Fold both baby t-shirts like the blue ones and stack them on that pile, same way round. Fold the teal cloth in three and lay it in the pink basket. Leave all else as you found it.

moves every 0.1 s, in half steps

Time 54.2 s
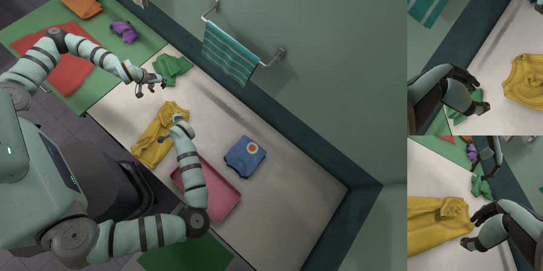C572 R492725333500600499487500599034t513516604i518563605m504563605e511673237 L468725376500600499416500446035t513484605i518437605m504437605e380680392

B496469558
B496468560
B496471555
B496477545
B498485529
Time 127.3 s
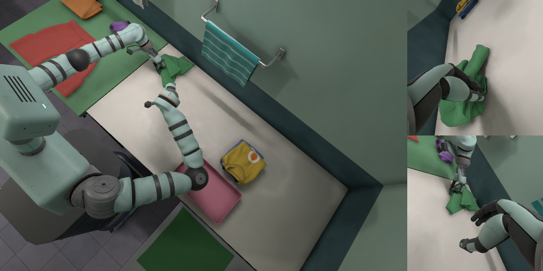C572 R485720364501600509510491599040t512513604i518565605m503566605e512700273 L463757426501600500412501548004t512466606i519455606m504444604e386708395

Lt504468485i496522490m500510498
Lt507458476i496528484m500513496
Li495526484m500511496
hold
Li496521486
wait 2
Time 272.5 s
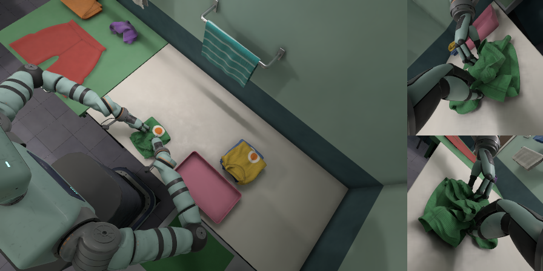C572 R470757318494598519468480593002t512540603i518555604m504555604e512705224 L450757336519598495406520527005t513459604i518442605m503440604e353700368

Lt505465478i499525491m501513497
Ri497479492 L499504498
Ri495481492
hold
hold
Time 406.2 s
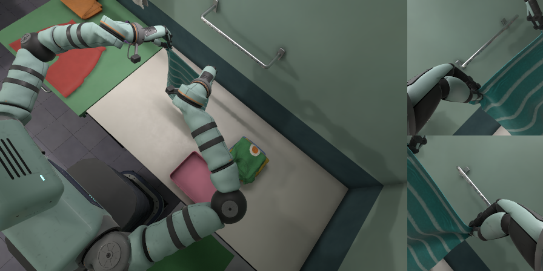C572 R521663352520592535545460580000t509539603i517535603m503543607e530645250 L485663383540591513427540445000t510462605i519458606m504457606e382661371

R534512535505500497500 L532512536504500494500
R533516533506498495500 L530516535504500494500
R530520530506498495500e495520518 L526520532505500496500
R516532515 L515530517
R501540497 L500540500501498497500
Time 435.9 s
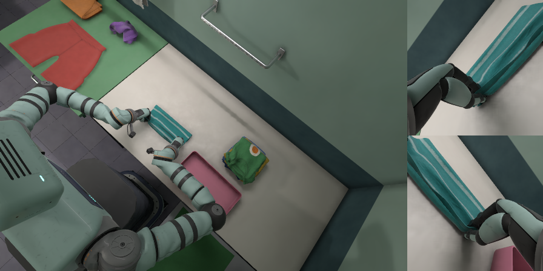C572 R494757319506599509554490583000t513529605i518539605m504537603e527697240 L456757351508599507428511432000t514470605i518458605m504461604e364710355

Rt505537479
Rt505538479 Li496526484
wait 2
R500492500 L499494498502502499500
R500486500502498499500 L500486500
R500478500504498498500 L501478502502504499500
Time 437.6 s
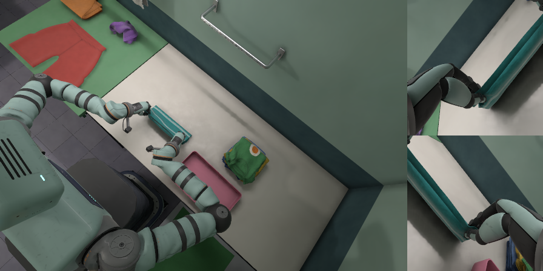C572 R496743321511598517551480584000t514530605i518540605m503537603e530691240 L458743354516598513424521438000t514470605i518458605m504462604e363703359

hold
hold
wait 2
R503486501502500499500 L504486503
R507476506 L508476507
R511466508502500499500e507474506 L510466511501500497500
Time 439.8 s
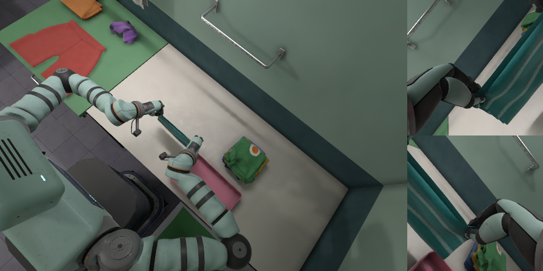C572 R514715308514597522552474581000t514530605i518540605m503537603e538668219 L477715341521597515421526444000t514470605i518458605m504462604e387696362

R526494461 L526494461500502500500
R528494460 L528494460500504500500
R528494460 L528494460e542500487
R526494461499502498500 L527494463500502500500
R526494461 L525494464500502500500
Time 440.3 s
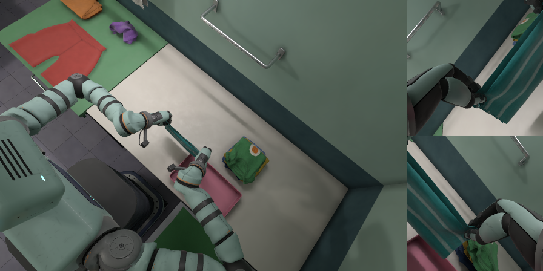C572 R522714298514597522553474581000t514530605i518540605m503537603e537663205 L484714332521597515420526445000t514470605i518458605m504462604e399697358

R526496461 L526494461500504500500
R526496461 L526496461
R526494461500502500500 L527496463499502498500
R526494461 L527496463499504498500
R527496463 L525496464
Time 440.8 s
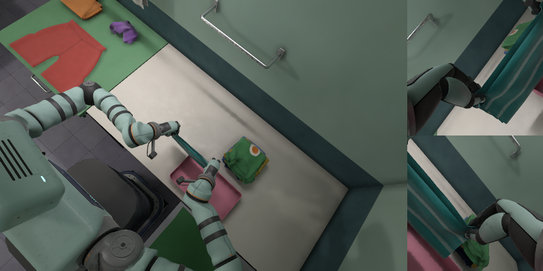C572 R530714287515597521554474580000t514530605i518540605m503537603e533656191 L493714321522597514419526448000t514470605i518458605m504462604e410698351

R527496463 L526496466502502499500e536492479
R529496462 L528496465502502499500
R529498462500502500500 L530496464500504500500
R530498464 L528498465
R528498465 L528498465499502498500
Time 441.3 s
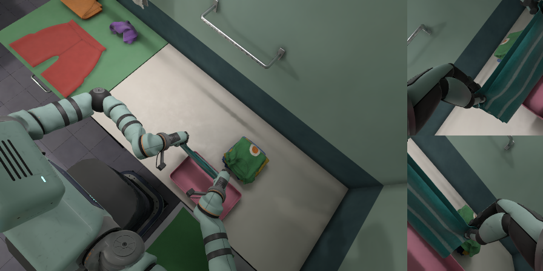C572 R539714276515597521554474580000t514530605i518540605m503537603e527648181 L502714310522597514418526450000t514470605i518458605m504462604e420697344

R527498463 L528498465499504498500
R530498464500502500500 L528498465
R530498464 L528498465500502500500e529486473
R530500464 L530500466500502500500e529484473
R529502462 L530502466499504498500e527488472
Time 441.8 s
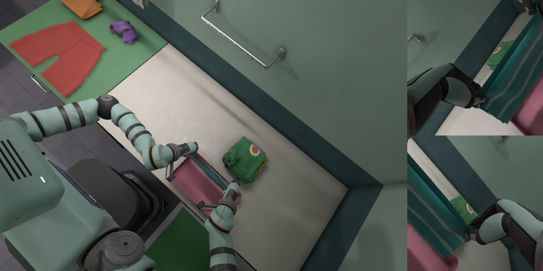C572 R548715266515597521555474579000t514530605i518540605m503537603e521641175 L511715301522597513416526452000t514470605i518458605m504462604e429694336

R528504465 L528504465e524490471
R525508468 L525508468e522492472
R515524480500502500500 L514522482500502500500
R504536494 L504536494
R497532499 L498532501
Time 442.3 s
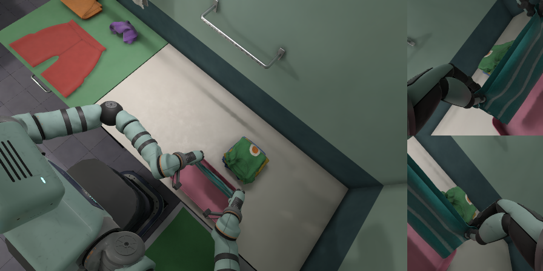C572 R553721261515597521556474579000t514530605i518540605m503537603e520641174 L516722295522597513416526453000t514470605i518458605m504462604e433694330

R496520500 L496522502
R496508500
R497500499 L496500500
hold
hold
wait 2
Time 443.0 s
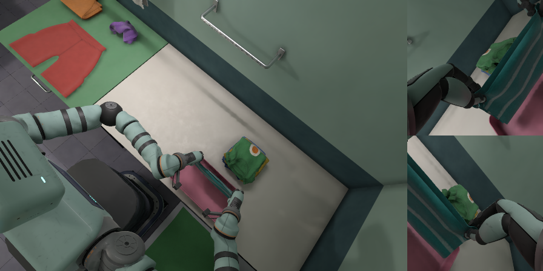C572 R553724260515597521556474579000t514530605i518540605m503537603e521643175 L516724295523597513416526453000t514470605i518458605m504462604e432696330

L496496500
R498496501 L494496501
hold
L496496502
R497496499
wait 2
R501500502501500497500 L499502503501500497500
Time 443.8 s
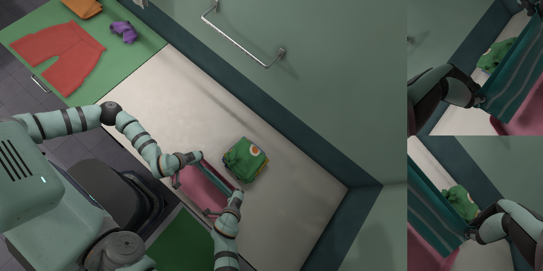C572 R553724261515597521556474579000t514530605i518540605m503537603e521643175 L516724295523597513416526453000t514470605i518458605m504462604e432696330

R503506505505500496500 L503508507502500495500
R506514508508500494500 L504514509505500491500
R506520508508500494500 L504520509506500490500
R503524505506500495500 L503524507504500494500
R499526503505500496500 L499524503502500495500
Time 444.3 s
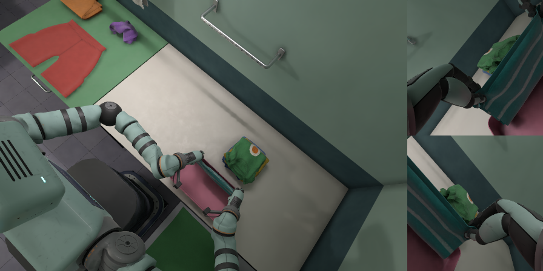C572 R555729263519594527554467577000t514530605i518540605m503537603e524648177 L518729298528594516418533454000t514470605i518458605m504462604e431697331

R494524496 L492524497
R489520490m501491495 L488522493e498506496
R485516487 L485518487
R483514483i495475484 L483514483
R482512480498500501500 L480512481499500503500
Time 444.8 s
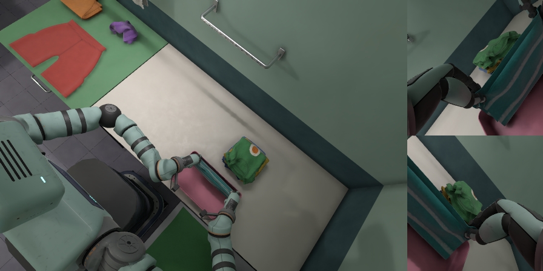C572 R552735260520594528554466577000t514530605i518540605m504537603e525651177 L516736295530594517418534454000t514470605i518458605m504462604e429701330

R480510481497500504500 L480510481
R480510481497500504500 L481510483497500504500
R481510483496500502500 L481510483497500504500
R483512482495498503500 L481510483498500505500
R483512482493500503500 L481512483496502506500e499506494
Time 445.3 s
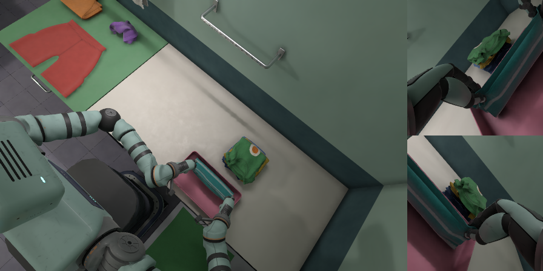C572 R548739255517595525555470578000t514530605i518540605m504537603e524651176 L511740290526595515417530453000t514470605i518458605m504462604e428705327

R483512483494500505500 L482514484496502506500e500504496
R483514483494500505500 L482514486497500508500e500508491
R484516485491500504500 L484516485495500509500e502506490
R485516487490500507500 L484518485494500510500e505496496
R486518489490500507500 L485518487494500510500e512484501
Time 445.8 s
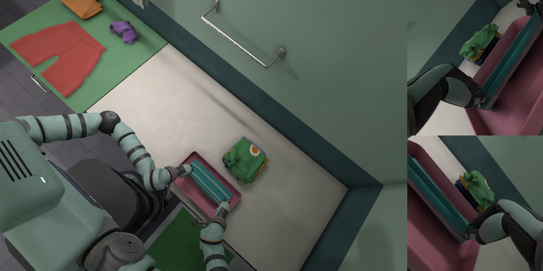C572 R544744251512598517556479580000t514530605i518540605m504537603e524651175 L507745285519598510415522452000t514470605i518458605m504462604e428706326

R488520488490500507500 L488520488494500511500e517478503
R489522490490500507500 L489520492494500511500e516476501
R489520492490500507500 L492520493494500511500e516474501
R492516493492500506500 L493516494495500509500e513478500
R494510496493500503500 L494510496496500506500e509486500
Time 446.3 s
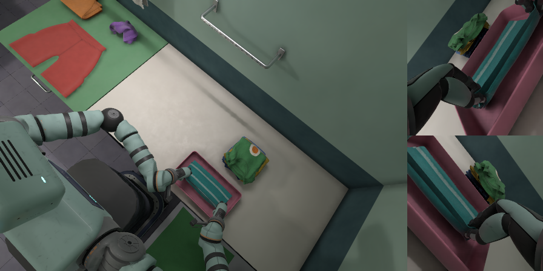C572 R541751248506599508557490581000t514530605i518540605m504537603e525654177 L504751283509599506413511451000t514470605i518458605m504462604e432700326

L495502498497500504500e504490500
R497498499
hold
hold
R496500497504500498500t504536480i495476485 L495500498501500497500t504463479i496526485
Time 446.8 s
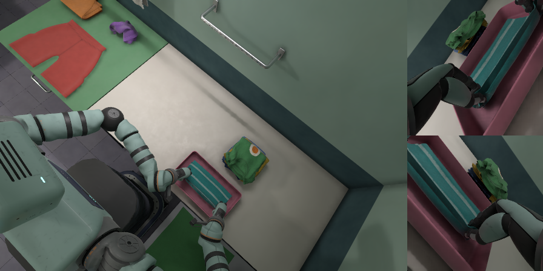C572 R541752248505600507557492581000t514530605i518540605m504537603e526655177 L504752282508600504413509451000t514470605i518458605m504462604e432699326

R496504495505500497500t502527487i497484491m500498497 L494504496502500495500t502472486i497517491m500503497
R496504495505500496500t500508497i499502499m499511501 L494504496504500494500t500492496i499499498m500490500
R496502495505498496500t499493500i500515501m500515502 L494504496504500494500t499508499i499486500m500483501
Rt499490500i500518501m500519502 L495502498t498511499i499483500
R496498500502500499500t499487500i499517499m500515501 Lt499514500i499484499m500486501
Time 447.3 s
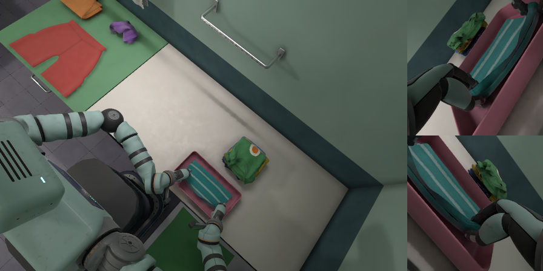C572 R540753247508599511557487581012t513527604i518552606m504551605e525656176 L503754282512599507414514451013t513473604i518448605m504448604e432701326

Rt500493500i499507499m500507500 Lt499507501i500493500m500494501
Rt500498500 Lt500502501i500499500
Ri500498500 Lt500499501i500502501
Li500502500
Lt500499500
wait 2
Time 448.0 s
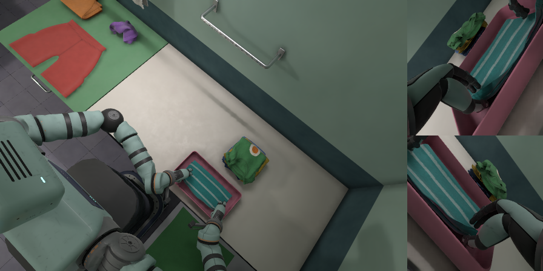C572 R540754247508599511557486581025t513521604i517558605m504558605e525656176 L503754282512599507414514451025t513479605i517443605m504442605e432701326

R496488497498500501500 L495488498
R494480496496500502500 L494478496499500503500
R494470496496500502500 L494470496498500505500e512474507
R495462498495500504500 L496464497496500506500e520458510
R498460501495500504500 L498462501496500506500e515464508
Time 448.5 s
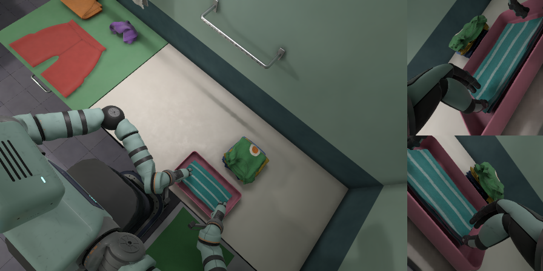C572 R539749246506599509557489581025t513521604i517558605m504558605e524651175 L503749281510599505413511451025t513479605i517443605m504442605e434696327

R500460504495500503500 L501460502496500506500
R503460505495500503500 L502460504498500505500
R503460505495500504500 L503462505498500505500
R505460506495500504500 L503462507497500504500
R506462508495500503500 L506460508497500504500
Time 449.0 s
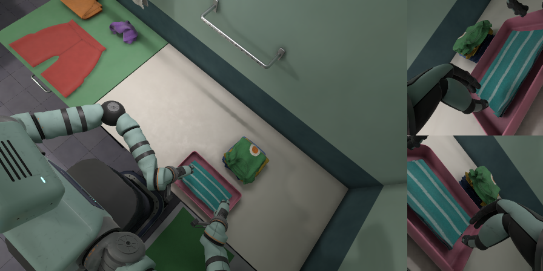C572 R540739247503600504557495582024t513521604i517557605m504558605e521644174 L504739282504600502413505451025t513479605i517443605m504442605e435690329

R506462508496500502500 L507462510497500504500
R507464510496500502500 L507464510497500504500
R504472509496500502500 L505470506497500504500
R501480506499500503500 L503480505499500503500
R499488503 L500488504
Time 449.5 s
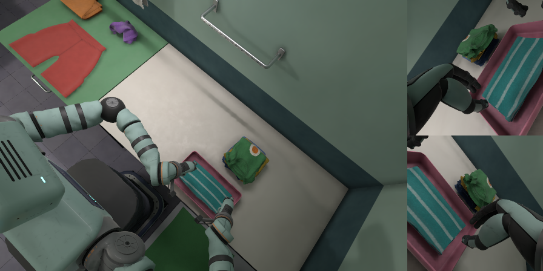C572 R542730250500600500557500582024t513521604i517557605m504558605e519640173 L506730284500600500413500451025t513479605i517443605m504442605e436686330

hold
hold
hold
R503484501501500497500t500494500i500507500m500506500 L496484506501500497500t500506500i500494500m500495500
R507468501505502496500t500488500i500512500m500512500 L494470511504502494500t500511500i500489500m500489500
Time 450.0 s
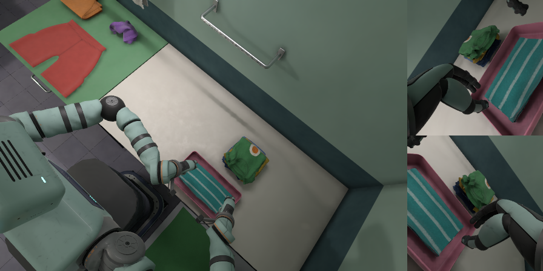C572 R543729250500600500557499582026t513520604i517559605m504559605e518640173 L506729285501600500413501451026t512480605i517442605m504441605e436685331

R508456503508502494500t500483500i500517500m500517500 L492456517505502491500t500516500i500484500m500484500e496476520
R511448504510502493500t500482500i500517500m500518500e480484485 L490448520506502489500t500518500i500482500m500482500e494472525
R514444502510502493500m500512500 L485446525506502489500
R515446499510504493500 L484446527505504491500
R517448499509504491500 L480446527505504491500
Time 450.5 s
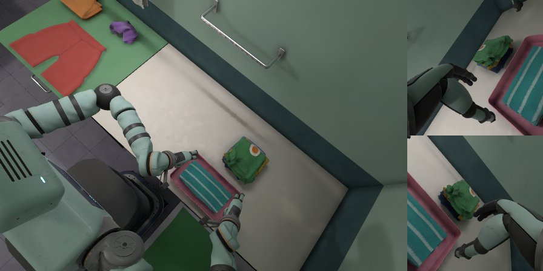C572 R548714251507599510559488579069t512499605i518580605m504580605e512634169 L503714292511599505412513454069t512501605i517420605m504420605e433679339

R517448499507504492500 L476450529505504491500
R518450496508504494500 L474452530505504491500t500501500
R518454491508504494500 L472454531505506491500
R518456491506504495500 L469456532506506493500
R518458491506504495500 L467458533504506494500
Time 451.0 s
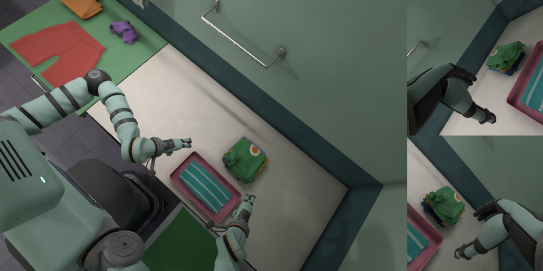C572 R554702250513598516561479576069t512498604i518580605m504580605e506628167 L496702301520598509411522460070t512502605i517420605m504420605e426673349

R519460489506504495500 L464462532502508495500
R519464489505506496500 L463466533502508495500
R514472491503504496500 L469474528503504496500
R510480493503502496500 L477482517501502497500
L488490508502502499500
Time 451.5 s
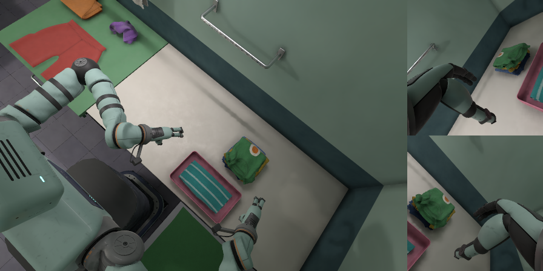C572 R559695247517597519563474573069t512498604i518580605m504580605e502624167 L489695308524597509410526465070t512502605i517420605m504420605e416671357

hold
R497496499 L497496499500500500500
hold
hold
L497498499
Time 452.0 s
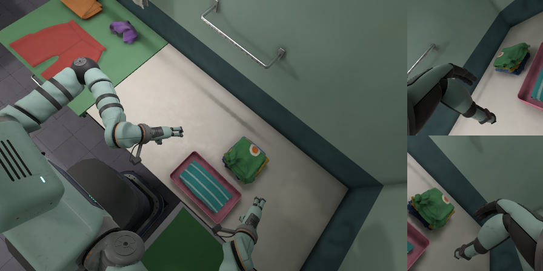C572 R559695247517597520563474573069t512498604i518580605m504580605e501624167 L489695308524597509410526465070t512502605i517420605m504420605e416670358

hold
hold
hold
hold
hold
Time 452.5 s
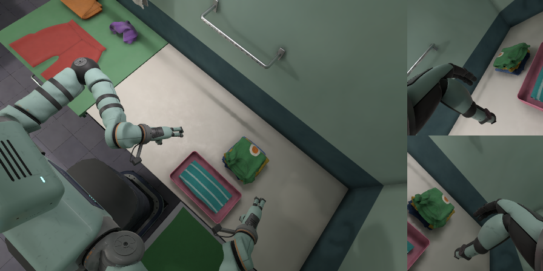C572 R559695247517597520563474573069t512498604i518580605m504580605e501624167 L489695308524597509410526465070t512502605i517420605m504420605e416670358

hold
hold
hold
hold
hold
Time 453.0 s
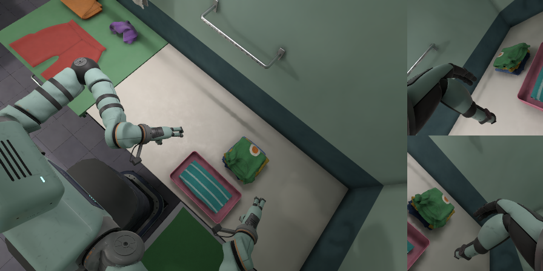C572 R559695247517597520563474573069t512498604i518580605m504580605e501624167 L489695308524597509410526465070t512502605i517420605m504420605e416670358

done
